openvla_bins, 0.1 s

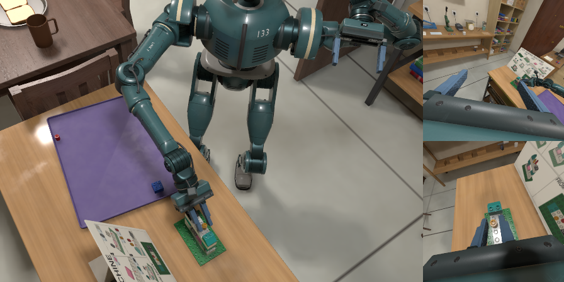R -22 245 1238, 36 90 24, -84 42 -35, 24. L 396 -208 1142, -18 96 -23, -98 -18 3, 110. Base. Camera 1264, 6 -56 -82

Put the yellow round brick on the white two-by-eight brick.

128 128 128 128 128 128 63 128 128 128 128 128 128 255 128 128 128
